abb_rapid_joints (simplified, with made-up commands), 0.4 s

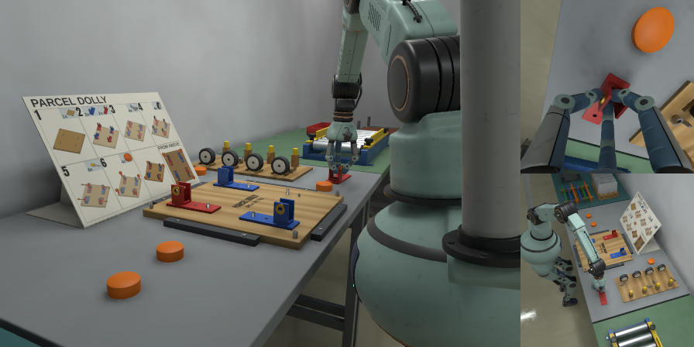R joints 64 50 81 10 46 -66, 238 -536 843, 0 0 -100, 100 -8 0, 8, tips 0 -16 147, 10 6 147, -7 5 148. Torso joints 273. Base. Camera -43 635 1114, 41 -88 -24, -90 -43 2
MoveAbsJ [63.7,49.9,81.2,10.1,45.5,-65.8], v10, fine, tool0;
g_MoveTo 8.4;
Set_thumb [0.0,-16.3,147.1];
Set_index [10.3,6.3,146.9];
Set_middle [-6.5,4.9,147.5];
Set_torso [272.9];
Set_base [0.0,0.0,0.0];

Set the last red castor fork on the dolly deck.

MoveAbsJ [63.5,49.0,82.1,10.1,45.5,-67.1], v20, fine, tool0;
g_MoveTo 49.3;
Set_thumb [0.0,22.3,117.7];
Set_index [-32.5,-19.0,99.9];
Set_middle [32.8,-19.3,98.3];
Set_base [-0.1,0.0,0.0];
